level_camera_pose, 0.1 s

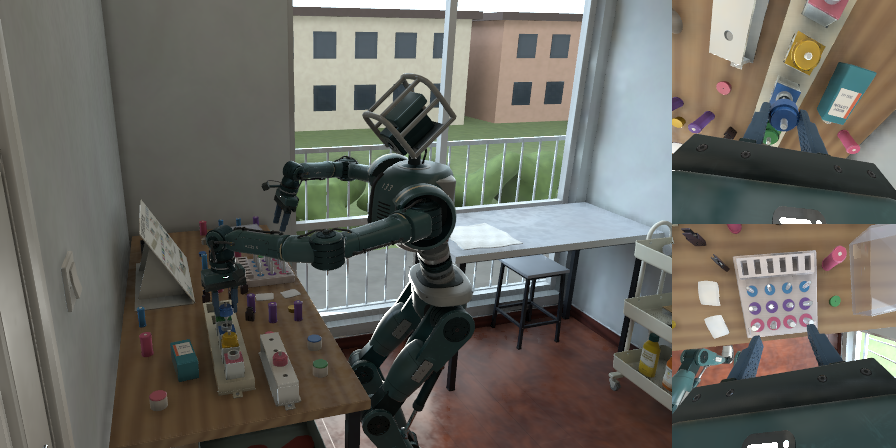R -202 653 1933, -26 96 1, -42 -13 90, 62. L -297 711 1368, 1 100 1, -89 1 -45, 38. Base. Camera 853, 0 32 95, 100 -1 0
R449663733474596501458487590062 L426678592501600501411501455038 B500500500

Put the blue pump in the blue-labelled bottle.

L426681592500600501411501455023
